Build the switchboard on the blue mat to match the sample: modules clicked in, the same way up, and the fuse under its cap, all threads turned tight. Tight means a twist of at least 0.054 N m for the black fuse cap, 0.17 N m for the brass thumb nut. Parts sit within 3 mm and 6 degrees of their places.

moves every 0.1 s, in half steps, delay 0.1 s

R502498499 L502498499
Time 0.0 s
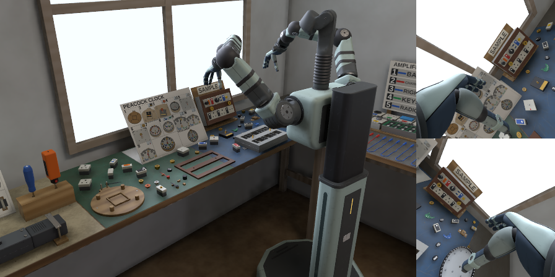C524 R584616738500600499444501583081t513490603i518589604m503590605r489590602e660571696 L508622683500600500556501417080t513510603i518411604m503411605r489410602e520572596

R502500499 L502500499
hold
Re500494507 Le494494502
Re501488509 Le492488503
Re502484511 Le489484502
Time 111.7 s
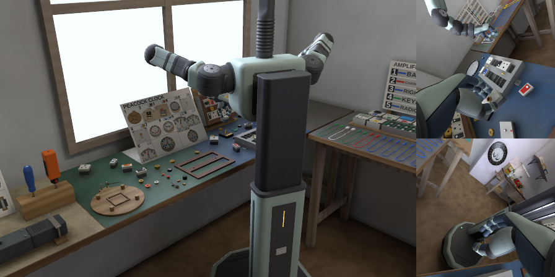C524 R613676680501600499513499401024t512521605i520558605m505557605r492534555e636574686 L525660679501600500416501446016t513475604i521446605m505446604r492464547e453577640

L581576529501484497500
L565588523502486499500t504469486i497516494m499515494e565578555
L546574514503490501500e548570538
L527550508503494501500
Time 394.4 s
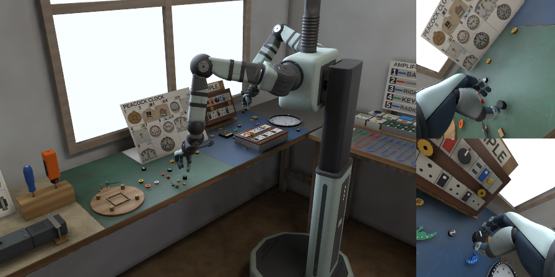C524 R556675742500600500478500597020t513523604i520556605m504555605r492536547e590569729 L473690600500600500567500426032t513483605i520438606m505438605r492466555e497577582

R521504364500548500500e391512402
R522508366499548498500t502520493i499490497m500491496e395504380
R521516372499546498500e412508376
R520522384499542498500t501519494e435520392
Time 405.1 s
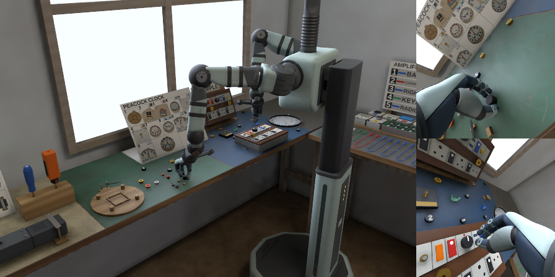C524 R561675701500600500524500597004t512531605i520548606m506548605r491534555e564570695 L473700599500600500568500426019t513477605i520446606m505444605r492466555e495586581

Lt500496500m500505500
Lt500496499i500503499m500502499
Lt501488496i499506498m500505497r500500498
Lt502481493i499509497m500508496
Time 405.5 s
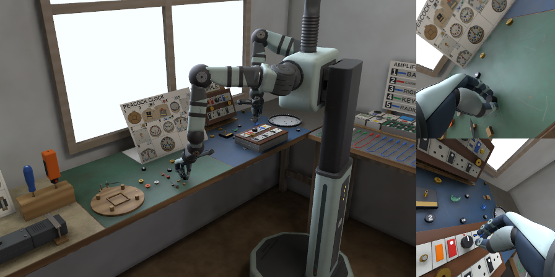C524 R561675701500600500524500597004t512531605i520548606m506548605r491534555e564570695 L473700599500600500568500426012t513473605i520449605m505448605r492466555e495586581

Lt501481493i499510497m500509496r500500497
L503496501t501485495i499509498
L503488501t500488496i498507498m499507497r500500498
L503476501r500500498
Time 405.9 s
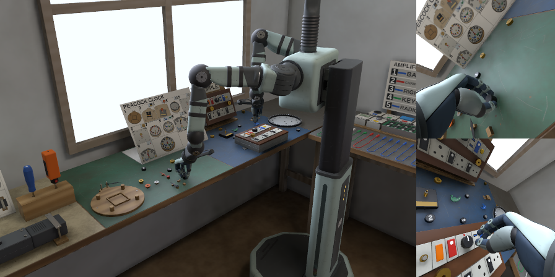C524 R561675701500600500524500597004t512531605i520548606m506548605r491534555e564570695 L473699599500600500568500426010t513472604i521450606m506448605r492466552e495585581

L501454502r500500498
L503432501t501487496r500500498
L503418501
L503418501500498500500r500499498
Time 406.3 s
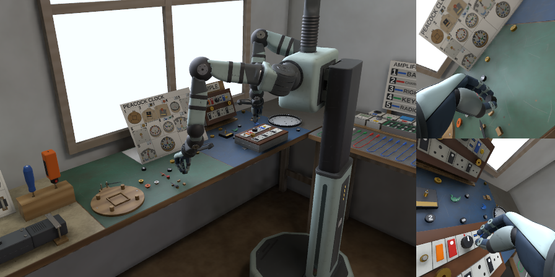C524 R561675701500600500524500597004t512531605i520548606m506548605r491534555e564570695 L472689599500600500568500426010t513473604i520450606m504448605r492466550e497573581

L503434501t502485495i499508497m500508497
L503458501t501487496i499507498m501507498r500499498
L502480499
L502492499r500499499
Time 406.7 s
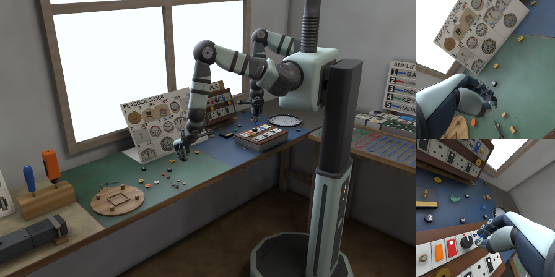C524 R561675701500600500524500597004t512531605i520548606m506548605r491534555e564570695 L473676599500600500568500427011t513473604i520450606m506448606r492465548e501563582

Lt501488496
Lt501489496i499506498m499506497
R503500505t500499500i500501500m500501500 Lt501490497i499505498
R503500522500494500500t500495500i500504500m500504500
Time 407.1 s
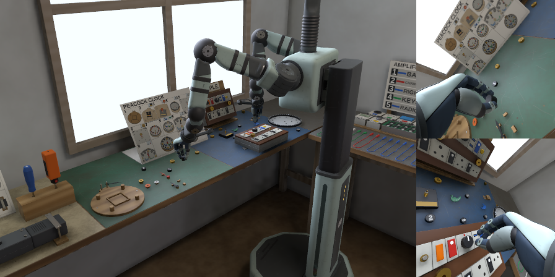C524 R561675701500600500524500597005t512531605i520548606m506548605r491534555e564570695 L472676599500600500568500427011t513473604i520450606m505448605r492464547e501563582

R502498545500488500500t500492500i500508500m500508500 Lt502488497
R498498582500478500500t500490500i500510500m500510500e527488554 Lt502487496i499506498
R497500612500470500500t500489500i500511500m500511500e542486575
R498500630501466502500t500491500i500509500m500509500e556484588
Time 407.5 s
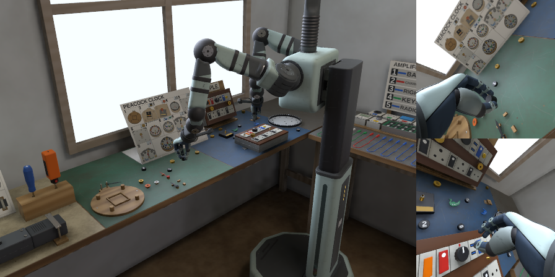C524 R560675713500600500512500599022t512522605i520557606m506557605r491534555e570568706 L472676598500600500568500427011t514473604i520450605m505449605r492464547e501563582

R498498638501464502500
R496496639501462502500
R496498639501462502500
R496496639501462502500
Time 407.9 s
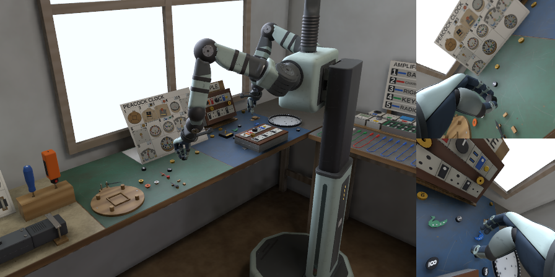C524 R559675742500600500486500599036t512515605i520564606m506564605r491534555e586565724 L473676599500600500568500427011t514473604i520450605m505449605r492464547e501563582

R496498639500462500500
R496498642500462500500
R496500639500460500500
R497508633501462502500
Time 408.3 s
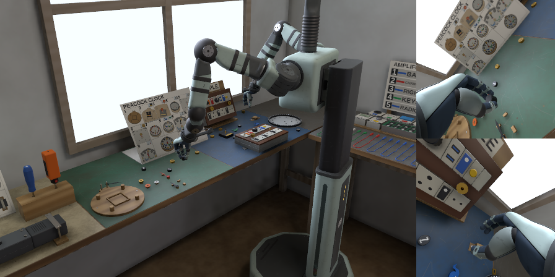C524 R558675772500600500460500591036t512515605i520564606m506564605r491534556e601567735 L473676599500600500568500427011t514473604i520450605m505449605r492464547e501563582

R497520626501464502500
R496542607500470500500
R495562588500474500500
R496560561498482501500
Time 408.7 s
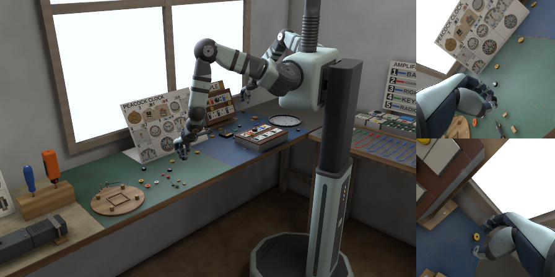C524 R557684800500600500437500578036t512515605i520564606m506564605r491534556e603585741 L473676599500600500568500427011t514473604i520450605m505449605r492464547e501563582

R497548538499488503500
R499526516501494502500
R501510502
hold
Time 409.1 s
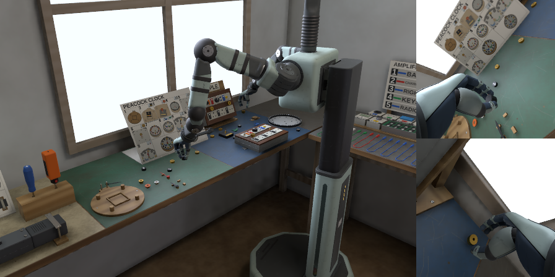C524 R557690806500600500433500574036t512515605i520564606m506564605r491534556e603598741 L473676599500600500568500427011t514473604i520450605m505449605r492464547e501563582

hold
hold
hold
hold
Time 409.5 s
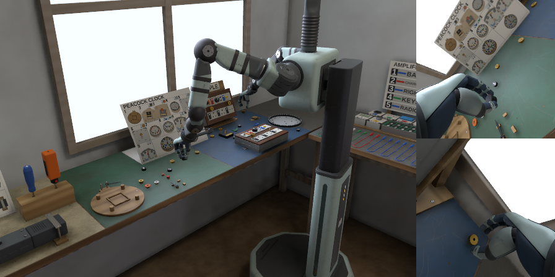C524 R556690806500600500433500574036t512515605i520564606m506564605r491534556e603598741 L473676599500600500568500427011t514473604i520450605m505449605r492464547e501563582

R502498496
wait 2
R501498497
hold
R502500499
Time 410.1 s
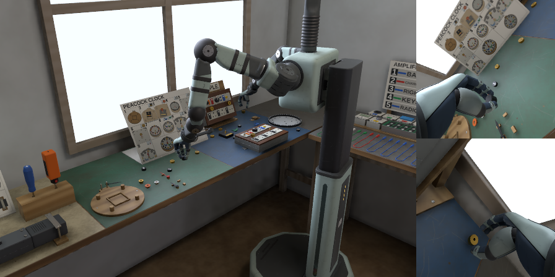C524 R556690805500600500433500574036t512515605i520564606m506564605r491534556e603598741 L473676599500600500568500427011t514473604i520450605m505449605r492464547e501563582

R502506503
R502512506 Lt500487495i498507497m500506497
R501520509500498500500
R501524509
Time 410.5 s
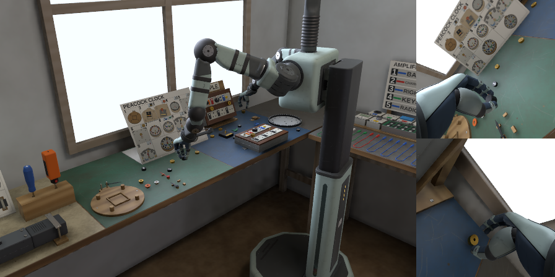C524 R556692807500600500433500574036t512515605i520564606m506564605r491534556e603603740 L473676599500600500568500427011t513473604i520450605m505449605r492464547e501563582

R502528503
R502526499
R503522498
R503514498
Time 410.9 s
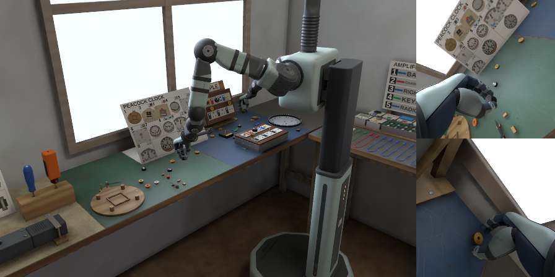C524 R556699808500600500432500573036t512515605i520564606m506564605r491534556e603613738 L473676599500600500568500427011t513473604i519451605m505449605r492464547e501563582

hold
R501498497
Rt500502500i500498500m500499500
Rt500506500i500494500m500495500
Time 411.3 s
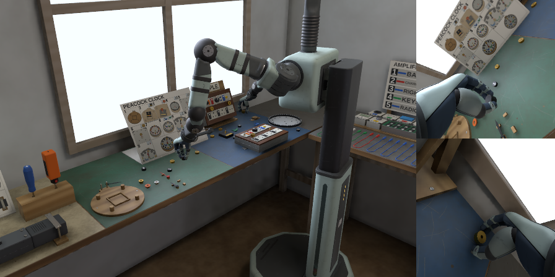C524 R556700808500600500432500573036t512515605i520564606m506564605r491534556e603616737 L473676599500600500568500427011t513473604i519451605m505449605r492464547e501563582

Ri500491500m500492500
Rt500506500m500490500
Rt500505500i500494500m500495500
Rt500505500m500496500
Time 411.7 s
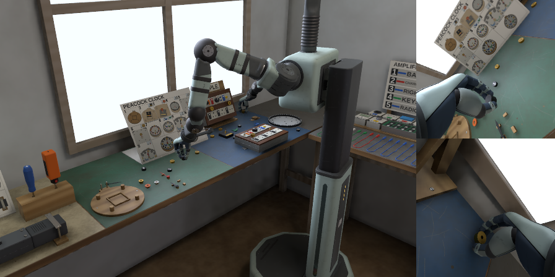C524 R556700808500600500432500573021t512522605i520555606m506555605r491534556e603616737 L473676599500600500568500427011t513473604i519451605m505449605r492464547e501563582

Rt501503499i499497499m500498499
Rt502516495i498491497m499493497r500500498
Rt503526489i498485494m499488494
R502490496r500500497
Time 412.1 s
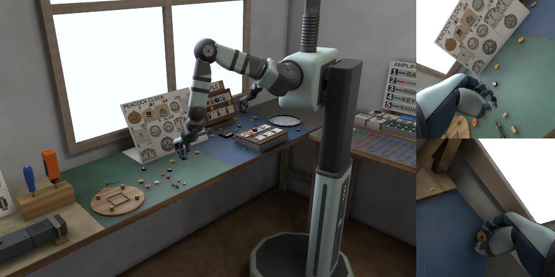C524 R556700808500600500432500573016t512525604i520554606m505552604r491534555e603616737 L473676599500600500568500427011t513473604i519451605m505449605r492464547e501563582

R502478496t503524491i498485495m500490496
R502454496t503516495i497489497m500493498r500500498
R502432496t504515495r500500498
R502416496t504514496i497491497m499494498r500500498
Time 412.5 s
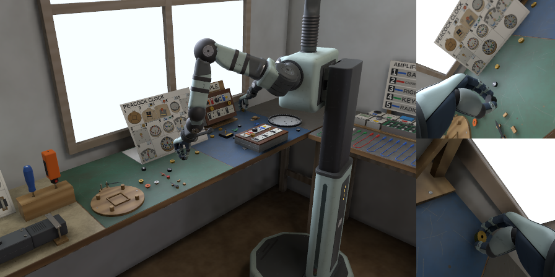C524 R556694808500600500432499573015t511525604i521553606m505552605r491534552e603603740 L473676599500600500568500427011t513473604i519451605m505449605r492464547e501563582

R505414497t503510497i498493497m500496498r500500498
R502428496t502508498i499493498m500497499r500501498
R502452499m500498499r500501498
R502476499t501511497i499492498m500497499r500501498 Lt502487496i499506498
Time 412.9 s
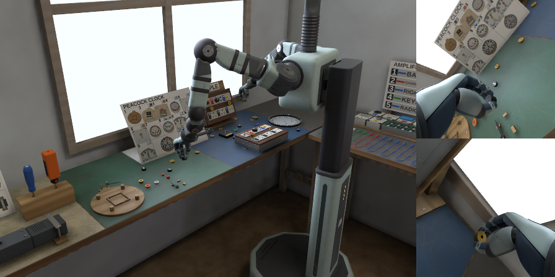C524 R556678808500600501432499574016t513524604i520554606m505551605r491534549e604587741 L473676599500600500568500427011t513473604i519451605m505449605r492464547e501563582

R502490499t501512497
Rr500501499
Rr500501499
Rt502511497
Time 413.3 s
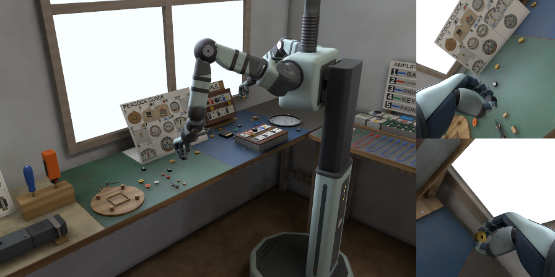C524 R556677808500600500432500574016t512524604i520553606m505552605r491535547e604587741 L473676599500600500568500427011t513473604i520450605m505449605r492464547e501563582

B496503492
B487509475
B478516457
Rt502510497m500497499 B473521447
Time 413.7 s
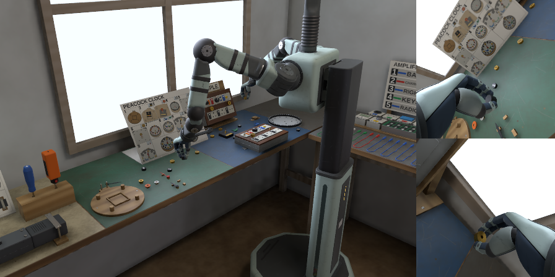C524 R566677807500600500436500577016t512524604i520553606m505552605r491536547e614586736 L473677603500600500564500424011t513473604i520450605m505449605r492464547e500563584

B472521446
B476517454
Rt502511497 B485511470
Rt502513496i499491497m500496498
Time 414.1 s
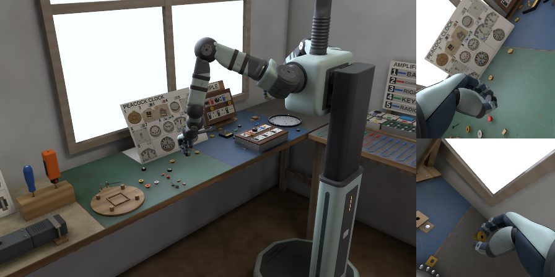C524 R599675797500600501448499585016t512524604i520553606m505552605r491536547e633587723 L477676608500600500553501415011t513473604i520450605m505449605r492464547e500563588

hold
hold
Rt502513496i498491497
Rt502514496
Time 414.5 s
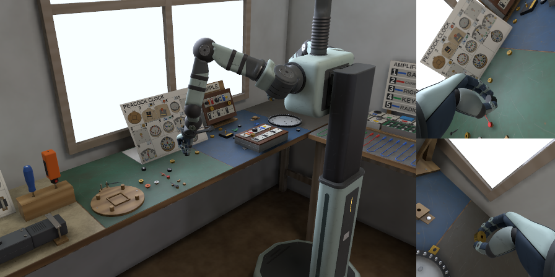C524 R598677799500600500448500586015t512524604i521553606m506552604r491536547e633587723 L475677611500600499552500415011t513473604i520450605m505449605r492464547e500563588

hold
hold
hold
hold
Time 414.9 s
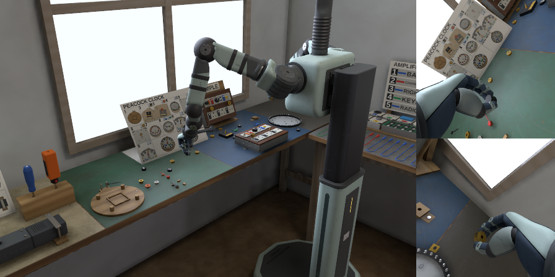C524 R599676798500600500448500586015t512524604i520553606m506552604r491536547e633587723 L476676610500600500552500415011t513473604i520450605m505449605r492464547e500563588

hold
R504494478500486500500
R508492455500466500500
R514492425500440500500
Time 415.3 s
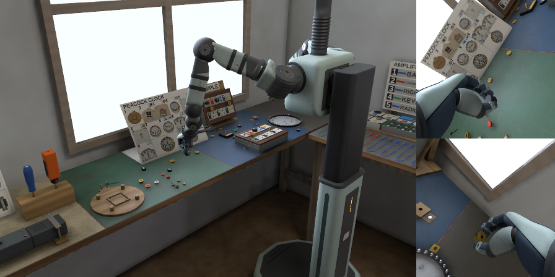C524 R599676795500600500442500582015t512524604i520553606m506552604r491536547e635584723 L476676610500600500552500415011t513473604i520450605m505449605r492464547e500563588

R516494399500418500500t503515496i498490497m499495499
R516494382500404500500t503517495i498489496m499494498
R517496374500396500500t503519494i498488496m500493498
R517498369500394500500
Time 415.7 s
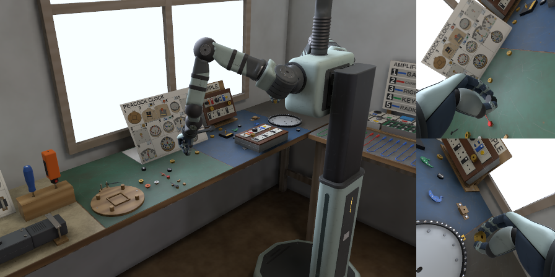C524 R602675774501600500406500534015t512525604i520553606m505551605r491536547e641577723 L476676610500600500552500415011t513473604i520450605m505449605r492464547e500563588

R517500369500394500500t503517494i498489496m500495497
R515498370500394500500t503515496i498490497m499495498
R511498371498394501500t503513496i498491497m499496498
R494500378499394498500
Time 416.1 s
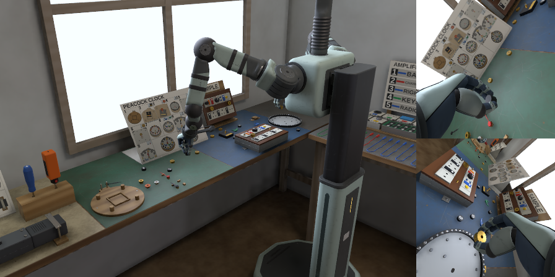C524 R606675747500600501409500459015t512525604i521553606m505551605r491536547e634574721 L476676610500600500552500415011t513473604i520450605m505449605r492464547e500563588

R474502384499394498500t502512497m500497499
R447502391499394498500t502511497i498491497
R427504397499396498500t502512497
R420514405499398498500
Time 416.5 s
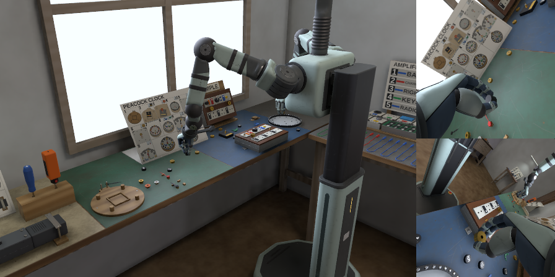C524 R595676722499600501472500404016t512524604i520553606m505551605r491536547e610574712 L476676610500600500552500415011t513473604i520450605m505449605r492464547e500563588

R425524413499406498500
R445526434500430500500
R466520458500456500500
R486510480498478501500
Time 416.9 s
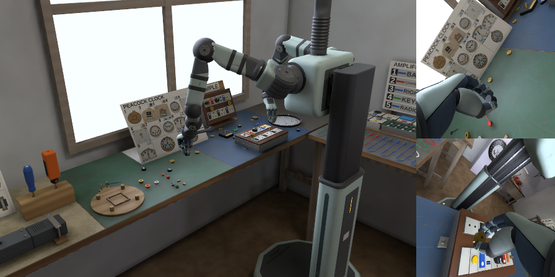C524 R583680708500600500523500403016t512524604i520553606m505551605r491536547e592580699 L475677610500600500552500415011t513473604i520450605m505449605r492464547e500563588

hold
hold
hold
Lt500487496
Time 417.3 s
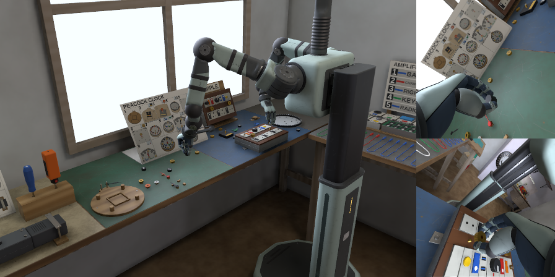C524 R582681707500600499529499404016t512524604i520553606m505551605r491536547e591581699 L476676610500600500552500415011t513473604i520450605m505449605r492464547e500563588

hold
hold
R504498502
hold
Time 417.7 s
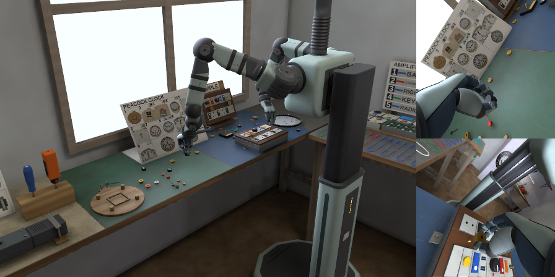C524 R582681707500600499528500404016t512524604i520553606m505551605r491536547e591581699 L476676610500600500552500415011t513473604i519450605m505449605r492464547e500563588

hold
hold
R503504498
R503508498t501512497
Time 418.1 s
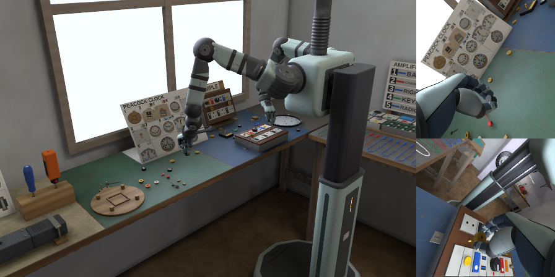C524 R582681707500600499528500404016t512524604i520553606m505551605r491536547e591581699 L476676610500600500552500415011t513473604i519450605m505449605r492464547e500563588

R504514499
R504516499
R503514498t501508498i499493498m501499500
R502510499
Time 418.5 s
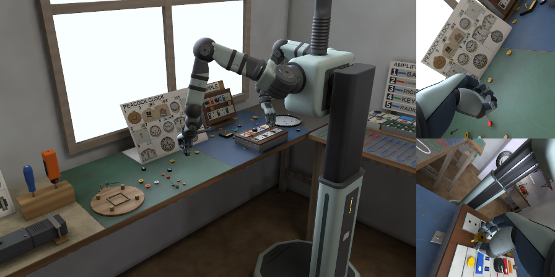C524 R582684707500600499528499404016t511524604i520553605m505552605r491536547e591584699 L476676610500600500552500415011t513473604i519450605m505449605r492464547e500563588

R502506499503500501500t502508498i499494498
Rt502507498
R504498499500500500500
hold
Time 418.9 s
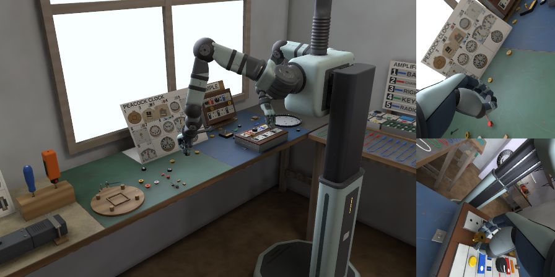C524 R582685707500600500528500404016t512524604i520553605m506552605r491536547e591584699 L476676610500600500552500415011t513473604i519450605m505449605r492464547e500563588

Rt502510498i499493498m500497499
R502500499t502512497i498492498m499496498
R502500499t502513496
R502502499t502512497
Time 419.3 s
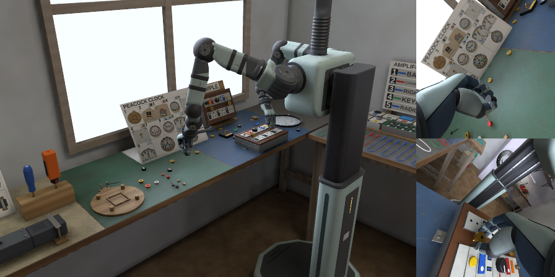C524 R582685707500600500528500404016t512524604i520553606m505551605r491536547e591584699 L476676610500600500552500415011t513473604i519450605m505449605r492464547e500563588

R503506501t502511497m500497499
R504508499
R504506499t502510497
R503504501500504500500m500497499
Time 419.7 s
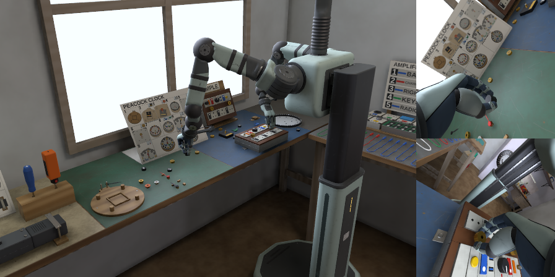C524 R582687707500600500528500404016t512524604i519553606m505552605r491536547e591586700 L476676610500600500552500415011t513473604i519450605m505449605r492464547e500563588

R503502501500532500500
R503500501500562500500t502511497
R503500501501590502500t502514496i499490497m500496498
R501500502500608500500t502513497i499491497
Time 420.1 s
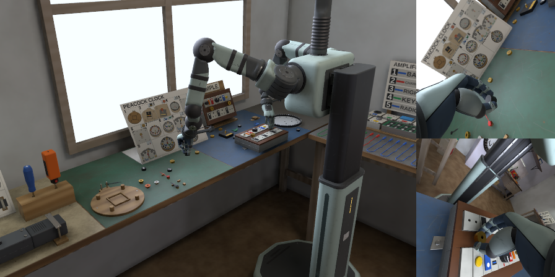C524 R582687707500600500488500401016t511524604i520553606m505551605r491536547e597583705 L476676610500600500552500415011t513473604i519450605m505449605r492464547e500563588

R501500502500616500500t503513497
R503500501500618500500t504514496i498490497
R503500501500618500500t503511497i499492497m500497499 Lt502487496
R503500501500616500500t503513496
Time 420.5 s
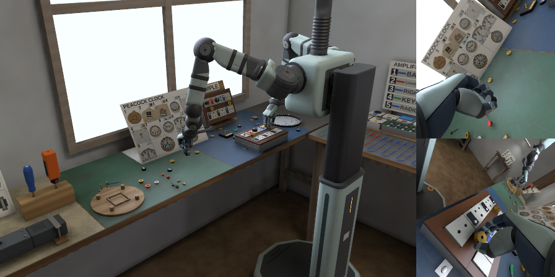C524 R582687707501600500411500454015t511524604i520552605m505551605r491536547e607575711 L476676610500600500552500415011t513473604i519450605m505449605r492464547e500563588

R503500501501616502500t504514496i498491497m500496499
R503500501501614502500t504516495i498491497m500495498
R502498499500600500500t505517495i498490497
R502500499500584500500
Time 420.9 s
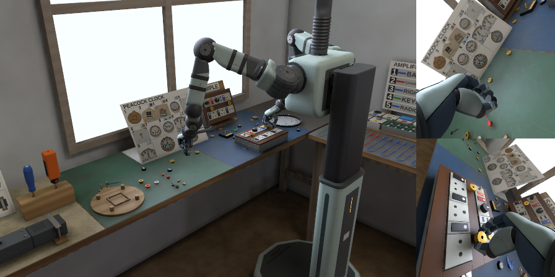C524 R582687707500600500403500523015t511524604i520553605m505552605r491536547e610572712 L476676610500600500552500415011t513473604i520450605m505449605r492464547e500563588

R502500499500576500500e471492479
R501500497500568500500
R501500497500560500500t504515495
R501500497500556500500
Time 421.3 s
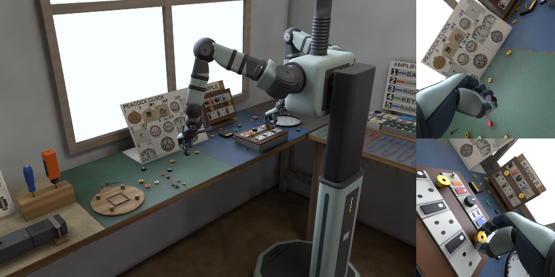C524 R583687707500600499426500568015t511525604i520553605m505552605r491536547e603571707 L476676610500600500552500415011t513473604i520450605m505449605r492464547e500563588

R501500497500556500500t505514496i498490497m500495498
R501502497500562500500
R499500498502570499500
R499500498501574497500
